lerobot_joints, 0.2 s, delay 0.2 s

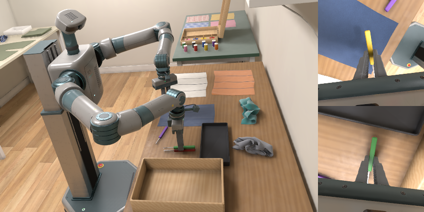R joints 90 54 -95 105 89 -85 52, 589 -323 29, 0 0 -100, 0 -100 0, 13. L joints 99 18 -100 111 96 -80 31, 507 3 69, 0 0 -100, -88 -48 0, 13. Torso joints 605. Base. Camera 711 -1421 895, -15 85 -50, 99 10 -13
{"right_j1.pos": 90.3, "right_j2.pos": 53.6, "right_j3.pos": -95.2, "right_j4.pos": 105.1, "right_j5.pos": 88.9, "right_j6.pos": -84.9, "right_j7.pos": 51.6, "right_grip.pos": 10, "left_j1.pos": 99.4, "left_j2.pos": 17.7, "left_j3.pos": -99.9, "left_j4.pos": 111.3, "left_j5.pos": 95.7, "left_j6.pos": -80.0, "left_j7.pos": 30.9, "left_grip.pos": 10, "t1.pos": 605.4, "forward.pos": 0.0, "left.pos": 0.0, "turn_left.pos": 0.0}

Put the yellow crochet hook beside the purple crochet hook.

{"right_j1.pos": 89.9, "right_j2.pos": 53.5, "right_j3.pos": -95.3, "right_j4.pos": 105.1, "right_j5.pos": 88.3, "right_j6.pos": -84.7, "right_j7.pos": 51.8, "right_grip.pos": 7, "left_j1.pos": 99.4, "left_j2.pos": 17.7, "left_j3.pos": -99.9, "left_j4.pos": 111.3, "left_j5.pos": 95.7, "left_j6.pos": -80.0, "left_j7.pos": 30.9, "left_grip.pos": 7, "t1.pos": 605.4, "forward.pos": -0.1, "left.pos": -0.2, "turn_left.pos": 0.0}
